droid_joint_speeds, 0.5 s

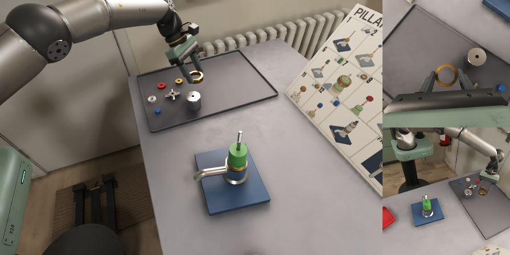R joints -23 68 27 47 -54 74 -78, 694 315 70, 28 -34 -90, -76 -64 1, 54. Torso joints 482. Base. Camera 527 -292 530, 13 63 -76, 95 -31 -9

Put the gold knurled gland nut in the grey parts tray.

[-0.02, 0.07, -0.03, -0.02, -0.01, -0.04, 0.04, 0.60, 0.000, 0.000, 0.000, 0.000]
